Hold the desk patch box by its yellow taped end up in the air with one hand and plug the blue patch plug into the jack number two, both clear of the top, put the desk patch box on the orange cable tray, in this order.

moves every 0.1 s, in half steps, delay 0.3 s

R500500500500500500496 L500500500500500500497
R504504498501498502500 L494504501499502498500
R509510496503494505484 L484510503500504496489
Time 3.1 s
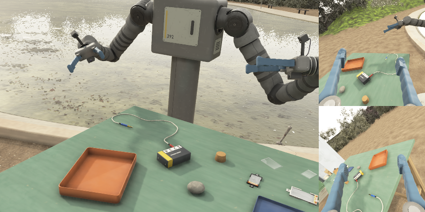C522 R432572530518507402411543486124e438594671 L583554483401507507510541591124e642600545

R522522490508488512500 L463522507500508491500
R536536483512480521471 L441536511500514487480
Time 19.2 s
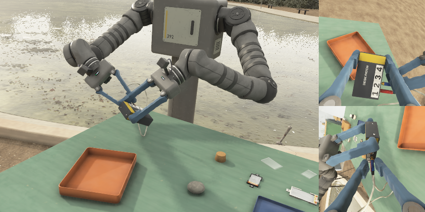C522 R484589463574554460435574480015e430575570 L481587445423556468447474581059e603581496

hold
hold
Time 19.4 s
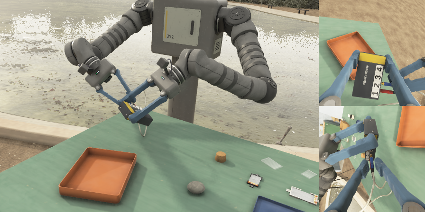C522 R484589465572555459434573482015e428575571 L481587445423556468447474581059e603581496

R500500500500498500485
hold
hold
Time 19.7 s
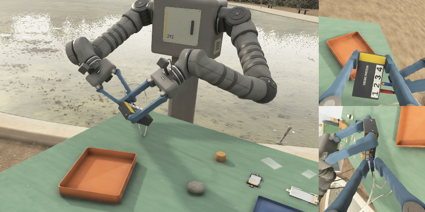C522 R484589465572556459434573483015e428575572 L481587445423556468447474581059e603581496

hold
hold
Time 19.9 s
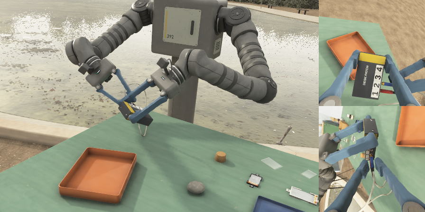C522 R484589465572556459434573482015e428575572 L481587445423556468447474581059e603581496

hold
R501502497500502500500
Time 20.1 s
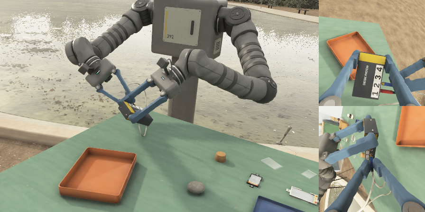C522 R484589465572556460434573482006e428575572 L481587445423556468447474581059e603581496

R505504491
R509506487497504499500
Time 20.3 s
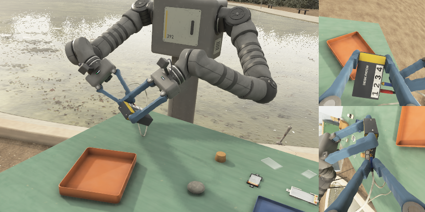C522 R484589465572556460434573482005e428575571 L481587445423555468447474581059e603581496

R512506483497504499500
R514506482496506500500
R514506482496506500500
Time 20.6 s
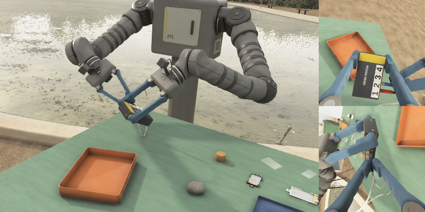C522 R484589465572556459434573482005e428575571 L482587444423555468447474581059e603581496

R514506482496506500500
R515506484496506500500
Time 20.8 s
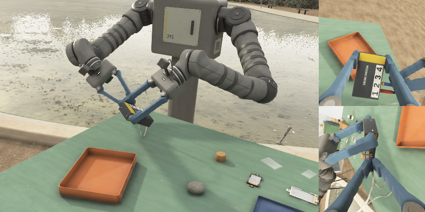C522 R485589464572555459434573482005e429576571 L482587444423555468447475581059e604580496

R512506488
hold
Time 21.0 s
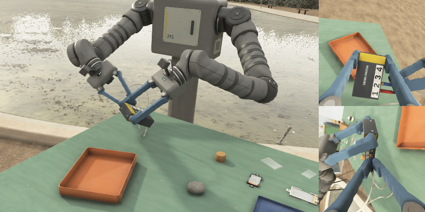C522 R485590463572555457434573483005e430577571 L482587443423555467448476582059e604580496

hold
hold
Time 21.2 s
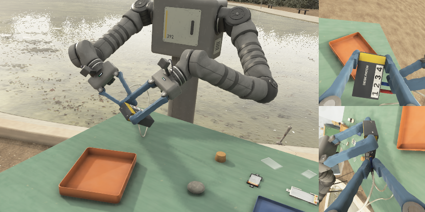C522 R486590462571554455434573483005e430577571 L482587443423556468448476582059e604580496

R505502497500502500500
R501500502501500502500
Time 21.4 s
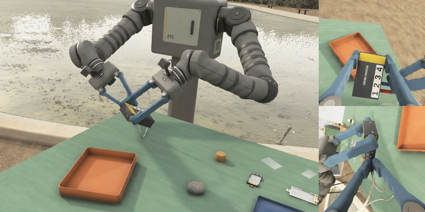C522 R486590462571554454434573483005e431578571 L483587443423555467448476582059e604580496

R496498506503500501500
R494498510503498501500
R492496511503498501500
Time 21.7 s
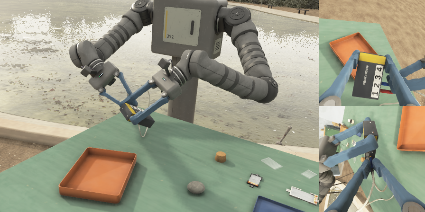C522 R486590462571554454434573483005e430578571 L483587443423555467448476582059e604580496

R493496512503498501500
hold
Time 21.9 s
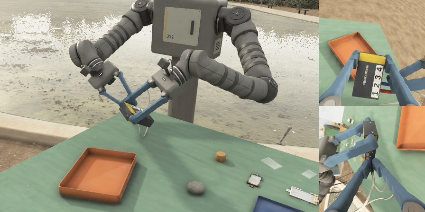C522 R486590463571555455433573483005e430577572 L482587444423555468448475582059e604580496

hold
hold
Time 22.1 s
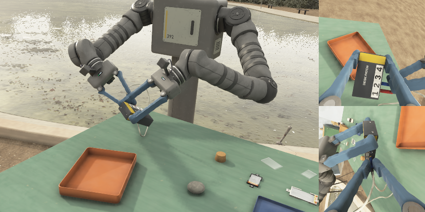C522 R485590464571555456433573484005e429577572 L482587444423555468447474581059e603581496

hold
R497500504500500500520
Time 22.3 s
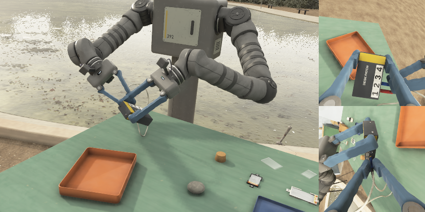C522 R485590464571556456433573484005e428577572 L481587445423555468447474581059e603581496

hold
hold
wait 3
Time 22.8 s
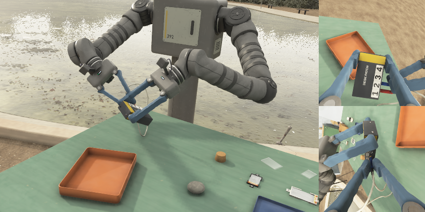C522 R485590464571555456433573484005e428577572 L481587445423556468447474581059e603581496

R496496502
R491492504
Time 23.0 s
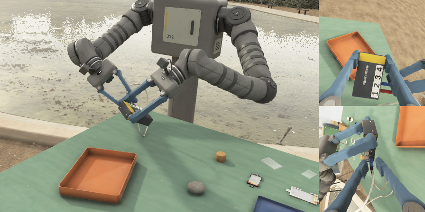C522 R484590465571556456433573484026e428577573 L481587445423556468447474581059e603581496

R479482512
R466472521
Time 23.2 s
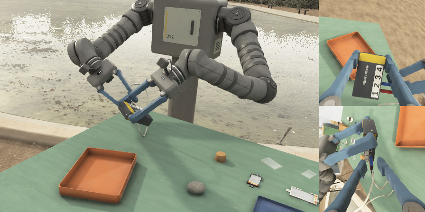C522 R484590465571556456433573484026e428577573 L481587445423556468447474581059e603581496

R449464532 L498500496501500497500
R433460541e460482533 L490502489502496490500
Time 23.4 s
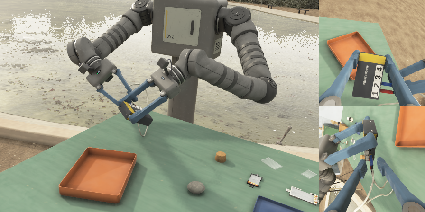C522 R483589465571556456433573484026e428576573 L481587445423556468447474581059e603581496

R422464545e457482539 L478504473506492481500
R418470546e459484540 L461512457509484469500
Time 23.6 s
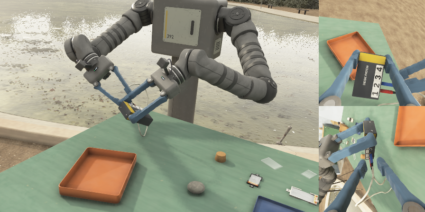C522 R480586467571556456433573484026e426576574 L481587445423556468447474581059e603581496

R426482540 L449520440513478458500e391406444
R444492532 L440532431513474449500e366372443
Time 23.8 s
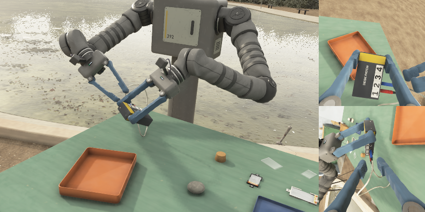C522 R474583471571556456433572484026e422574577 L481587443425558467446475580059e602580495

R466498521 L442542426514472446500e350356457
R483500511 L447552428513472449500e337366484
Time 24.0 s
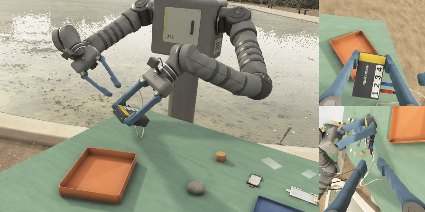C522 R467580475571556456433572484026e419573581 L477589439432565466440478577059e596576492

L457560439510476457500e341394511
L468568453506482466500e361432530
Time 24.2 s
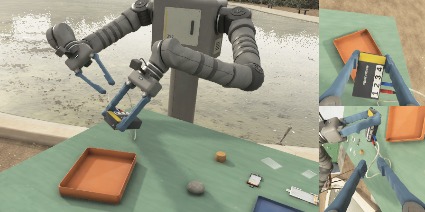C522 R462580477571556456433573484026e416572584 L471592433446576465432484571059e585566487

L480578468502488477500e391474537
L489590483
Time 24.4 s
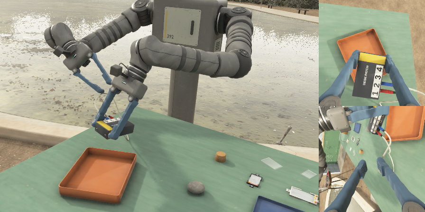C522 R461580478571556456433573484026e415572585 L467597427461585465424492565059e571554484

L495594494500496496500
L498594501
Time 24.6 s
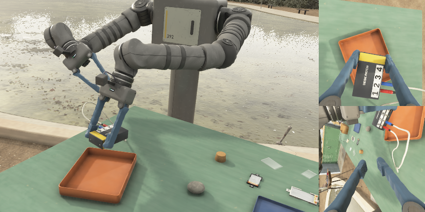C522 R461580478571556456433573484026e415572585 L464603423471589465421499561059e558547487

L499582503
L499564503
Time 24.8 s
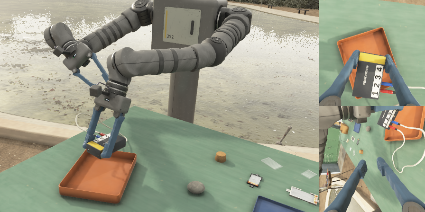C522 R461580478571556456433573484026e415572585 L463610421475590464420501560059e550546490

L501548502
L500534500
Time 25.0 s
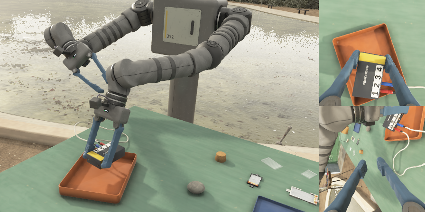C522 R461580478571556456433573484026e415572585 L463618421475590464419501559059e548550492

L501526502
L500518500
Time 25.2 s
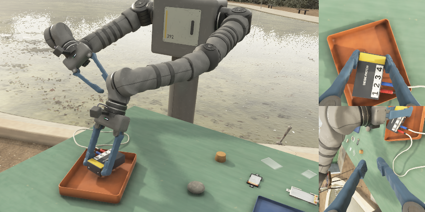C522 R461580478571556456433573484026e415572585 L463624421475590464419501559059e546553494

hold
L500506500
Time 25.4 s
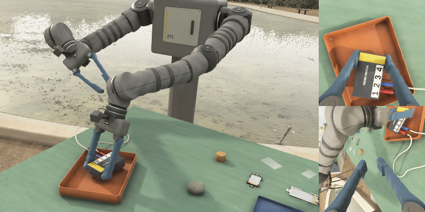C522 R461580478571556456433573484026e415572585 L463627422475590464419501559059e545554495

L500502500
hold
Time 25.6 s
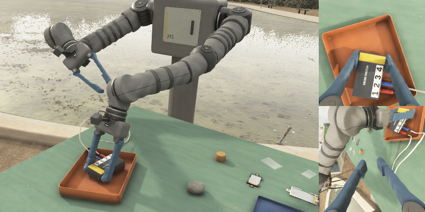C522 R461580478571556456433573484026e415572585 L463628421475590464419501559059e544555496

hold
L500504500
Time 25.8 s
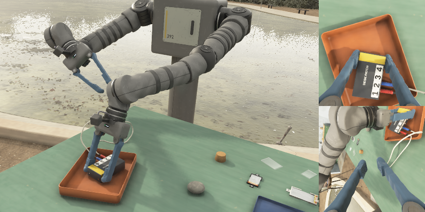C522 R461580478571556456433573484026e415572585 L463628421475590464419501559059e544555496

L500506500
L500508500
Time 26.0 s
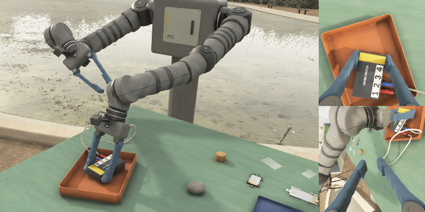C522 R461580478571556456433573484026e415572585 L463629421475590464419501559059e544555496

hold
hold
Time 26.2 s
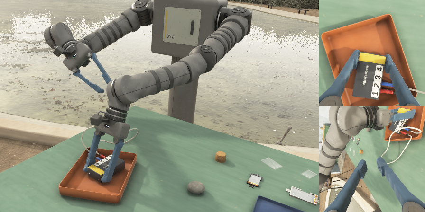C522 R461580478571556456433573484026e415572585 L463629421475590464419501559059e544555496

L500508500499500498523
hold
hold
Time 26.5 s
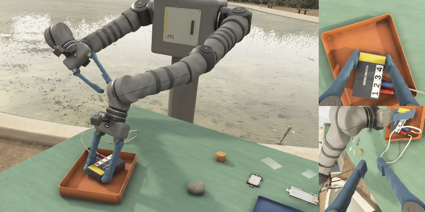C522 R461580478571556456433573484026e415572585 L463629421475590464419501559059e544555496

hold
hold
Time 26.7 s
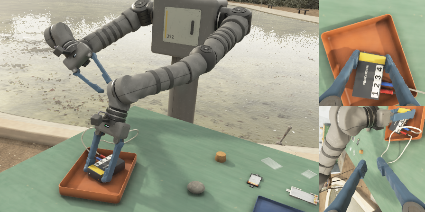C522 R461580478571556456433573484026e415572585 L463629421475590464419501559059e544555496

hold
hold
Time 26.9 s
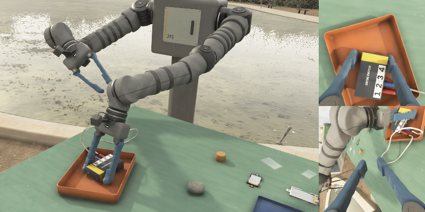C522 R461580478571556456433573484026e415572585 L463629421475590464419501559082e543555496

L501500502
L502492504
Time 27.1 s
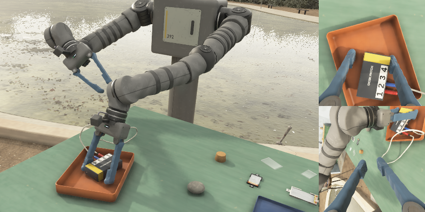C522 R461580478571556456433573484026e415572585 L463629421475590464419501559082e543555496

L503478505
L503460505
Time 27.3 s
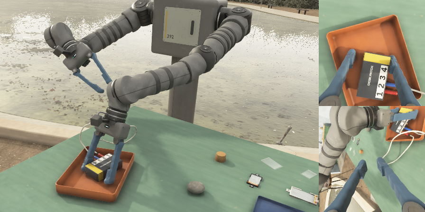C522 R461580478571556456433573484026e415572585 L463629421475590464419501559082e543555496

L505440506
L508424512e547462464
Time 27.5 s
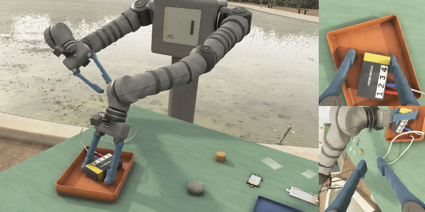C522 R461580478571556456433573484026e415572585 L463629422475590464419501559082e544555496

L513412514
L515404517
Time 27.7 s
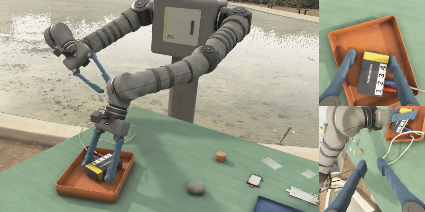C522 R461580478571556456433573484026e415572585 L463626422475590464419501559082e546554494

L513408518
L511418517
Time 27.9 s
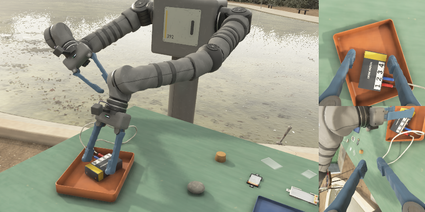C522 R461580478571556456433573484026e415572585 L464620423475590464419502559082e550552492

L508440512
L506458508
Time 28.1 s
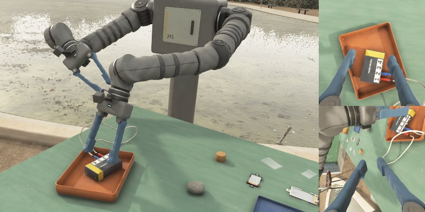C522 R461580478571555456433573484026e415572585 L465612424475590463419502559082e554547488

hold
L501490502500500500500
